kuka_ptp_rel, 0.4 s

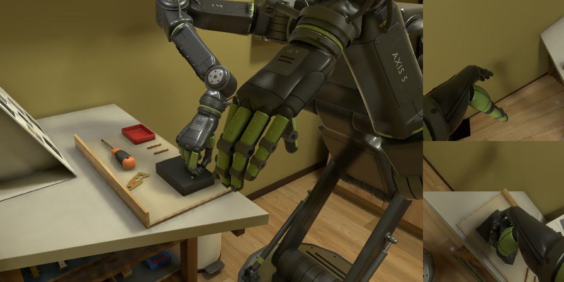R joints 100 37 -125 126 -143 57 -87, 418 -98 34, -1 -1 -100, 95 31 -1, 0, tips 16 36 106, 21 55 108, 7 45 64, -10 43 57, -22 41 51. L joints 63 22 -18 98 31 -115 22, 558 225 265, 0 0 -100, -100 0 0, 96, tips 15 12 123, 21 -106 124, 4 -106 125, -13 -107 122, -28 -104 102. Torso joints 399. Base. Camera 833 482 470, -55 -71 -44, -80 60 2

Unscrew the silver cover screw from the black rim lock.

R: PTP_REL {A1 2.32, A2 5.10, A3 -2.11, A4 -6.50, A5 17.49, A6 -25.24, A7 -44.65}
L: PTP_REL {A1 0.16, A2 -0.02, A3 0.01, A4 -0.03, A5 0.03, A6 -0.12, A7 0.00}
SET_torso({t1 -1.0})
